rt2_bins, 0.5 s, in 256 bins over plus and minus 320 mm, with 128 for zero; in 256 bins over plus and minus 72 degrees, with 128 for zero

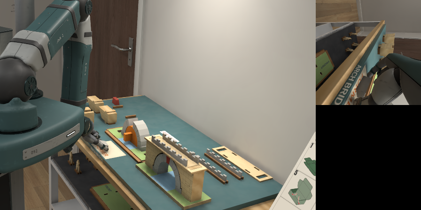R -3 474 32, 43 59 -69, -81 59 0, 37, tips 15 11 124, 15 83 126, 7 43 74. Base. Camera 830 -726 732, -43 83 -35, 87 48 7

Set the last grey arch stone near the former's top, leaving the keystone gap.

0 128 130 128 123 133 124 175 128 130 128 128 126 128 128 128 128 128 128 128
